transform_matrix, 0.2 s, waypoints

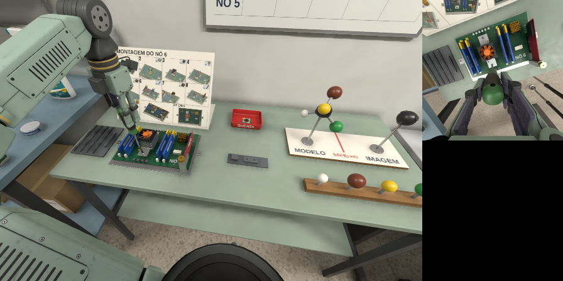R 615 319 197, 0 1 -100, -34 -94 -1, 31. Base. Head 9 46. Camera 235 12 529, 69 11 -72, 15 -99 0
matrix: 0.942 -0.336 0.000 0.615 -0.336 -0.942 0.007 0.319 -0.002 -0.007 -1.000 0.197; gripper: 0.031
base: 0.000 0.000 0.000
head: 0.151 0.800

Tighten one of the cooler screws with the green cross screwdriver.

matrix: 0.287 -0.958 -0.006 0.617 -0.958 -0.287 0.000 0.323 -0.002 0.006 -1.000 0.194; gripper: 0.022
